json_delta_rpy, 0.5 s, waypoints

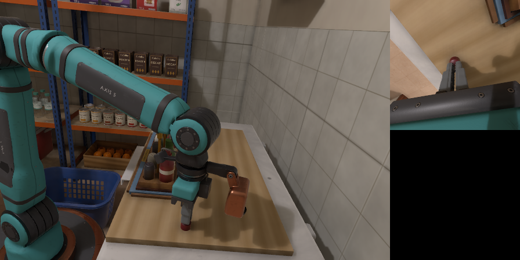R 607 -200 51, 0 0 -100, 26 97 0, 5. Camera 603 -657 472, 0 92 -39, 99 4 9

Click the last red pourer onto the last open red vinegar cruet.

{"arm": {"position": {"x": -19.4, "y": 41.3, "z": 77.0}, "rotation": {"roll": 0.0, "pitch": -0.1, "yaw": 0.0}, "grip": 0.00}}
